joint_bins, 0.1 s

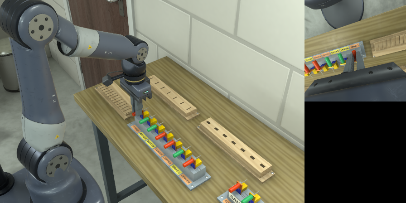R joints -6 14 106 1 61 10, 386 36 82, -2 1 -100, 8 100 0, 10. Torso joints 463. Base. Camera -112 -703 827, 47 62 -62, 77 -63 -4

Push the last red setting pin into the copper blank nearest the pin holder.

128 128 128 129 128 127 65 128 128 128 128
